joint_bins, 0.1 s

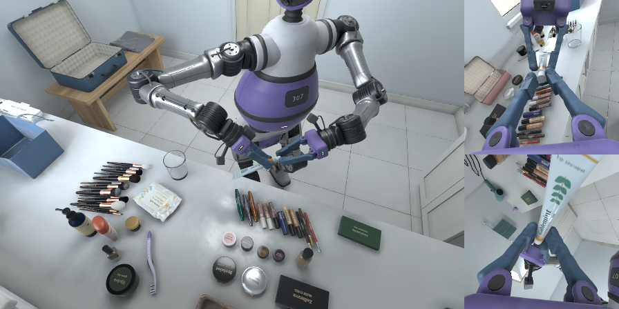R joints 70 88 -63 119 112 -47 -55, 473 -320 191, 52 59 -61, -85 34 -40, 17. L joints 69 -10 -60 63 -77 51 -59, 486 -274 200, -15 -94 -31, -96 21 -17, 15. Torso joints 227. Camera 841 -570 771, -58 22 -78, 39 92 -3

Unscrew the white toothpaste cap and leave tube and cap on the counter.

128 128 128 128 128 128 128 0 129 130 125 130 130 125 171 0 128
